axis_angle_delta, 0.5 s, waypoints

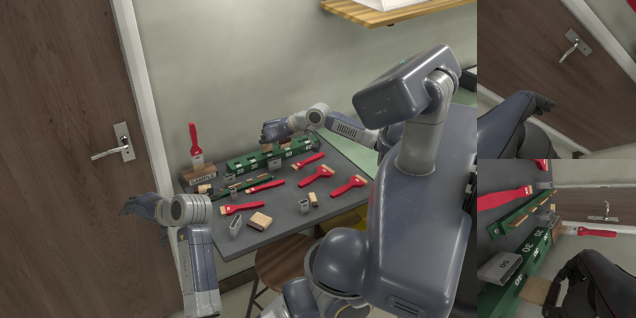R 580 -433 106, 63 -42 -65, 55 83 0, 21, tips 15 21 124, 15 69 126, 6 45 63, -10 42 56, -22 42 51. L 578 180 230, 38 8 -92, -90 27 -35, 96, tips 15 12 123, 21 -106 124, 4 -106 125, -13 -107 122, -28 -104 102. Base. Camera -32 650 959, 45 -66 -60, -85 -52 -7

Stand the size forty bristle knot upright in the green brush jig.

right position: 0.1 0.0 -1.2; rotation: 0.27 0.78 -0.56 0.2; gripper: 0.5; thumb: 0.0 0.8 -0.1; index: 0.1 -0.9 -0.2; middle: 0.0 0.0 0.0; ring: 0.0 0.0 0.0; little: 0.0 0.0 0.0
left position: 0.0 0.0 0.0
base: 0.0 0.0 0.0
